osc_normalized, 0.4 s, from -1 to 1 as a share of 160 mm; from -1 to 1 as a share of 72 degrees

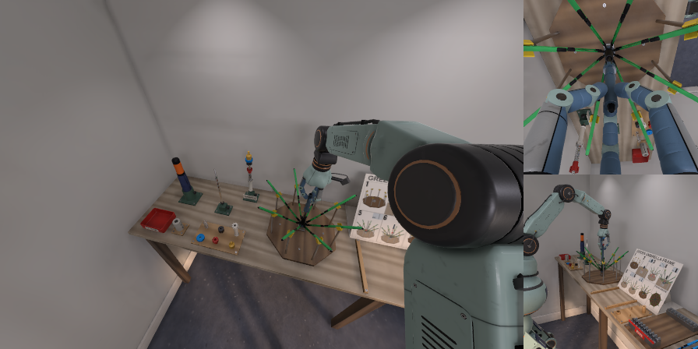R 527 154 231, -2 4 -100, -81 59 4, 10, tips 0 -13 146, 11 7 147, -12 6 148. Base. Camera 54 230 740, 72 18 -67, 24 -97 0

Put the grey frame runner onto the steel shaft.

[-0.001, -0.004, -0.251, 0.000, 0.000, 0.000, 1.00, 0.000, 0.000, 0.000, 0.000, 0.000, 0.000, 0.000, 0.000, 0.000, 0.000, 0.000, 0.000]
